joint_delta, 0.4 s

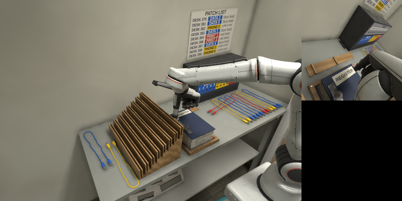R joints -39 7 98 -67 100 76, 523 209 143, -1 0 -100, 51 -86 0, 100, tips 22 -16 175, 21 149 176, 9 62 106, -14 57 93, -30 55 84. Torso joints 345. Base. Camera -99 695 705, 76 -37 -53, -45 -89 -1

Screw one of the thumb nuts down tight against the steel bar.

R489513486498510504479t500517502i500489502m500500500r500500499l500500500 B500500500
